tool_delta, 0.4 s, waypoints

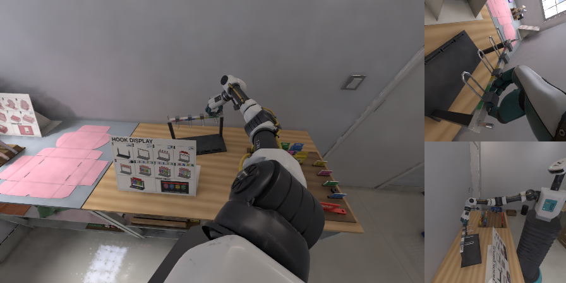R 11 511 733, -7 92 37, -98 0 -18, 23, tips 14 28 124, 23 65 125, 6 66 125, -10 43 56, -22 42 51. Base. Head -56 46. Camera 732, 0 72 69, 100 0 0

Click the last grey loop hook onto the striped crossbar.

R497500496500500500502t500500500i500503501m500500500r500500500l501499501 B500500500 E500500
